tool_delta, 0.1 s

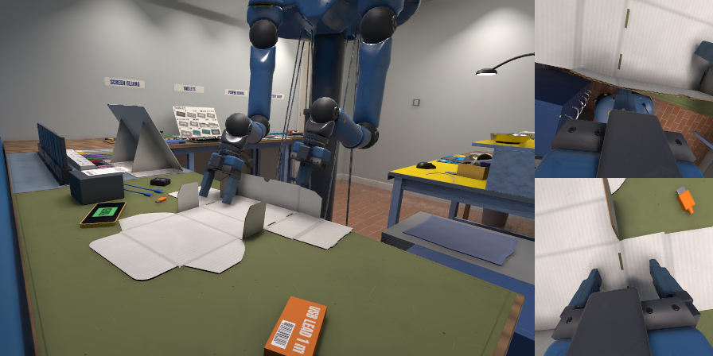R -142 252 799, -26 91 -34, -80 0 60, 88. L 98 210 763, -26 95 -18, -79 -11 60, 0. Base. Camera 272, 1 23 97, 100 -4 0

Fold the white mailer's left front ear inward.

R493501514499508500501 L496485506500499500500 B500500500
